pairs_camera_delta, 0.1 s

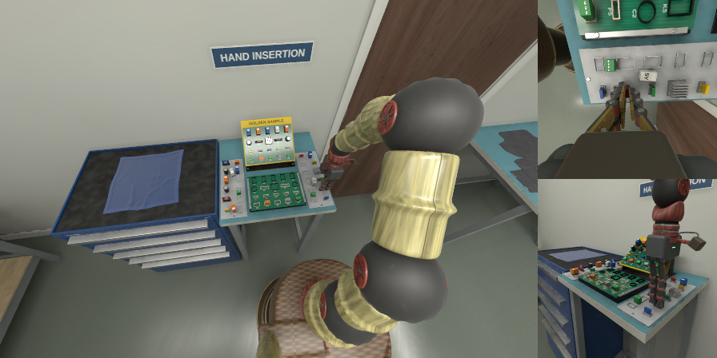R 254 34 918, 0 55 83, -13 -83 55, 5. Camera 819, 0 -55 -84

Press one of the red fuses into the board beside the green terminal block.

position x=+0 y=+0 z=+0 grip=-5
